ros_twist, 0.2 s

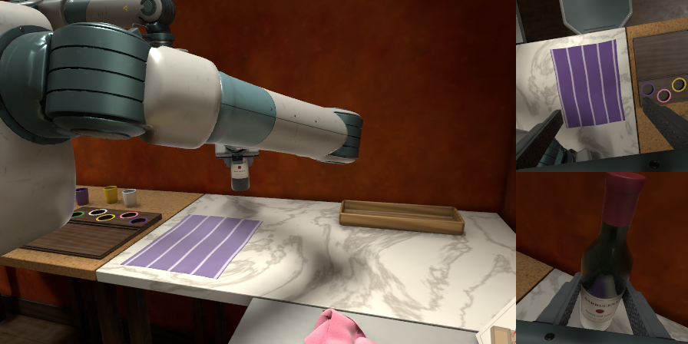R 825 -100 158, 81 29 -50, 34 -94 0, 61. L 522 -30 339, 0 0 -100, 0 100 0, 128. Base. Camera -255 -530 422, 92 31 -25, 31 -95 -4

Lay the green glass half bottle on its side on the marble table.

right_twist: {linear: {x: 0.000, y: 0.000, z: 0.000}, angular: {x: 0.00, y: 0.01, z: 0.00}}
right_gripper: {position: 0.051}
left_twist: {linear: {x: 0.000, y: 0.000, z: 0.000}, angular: {x: 0.00, y: 0.00, z: 0.00}}
left_gripper: {position: 0.128}
cmd_vel: {linear: {x: 0.000, y: 0.000}, angular: {z: 0.00}}
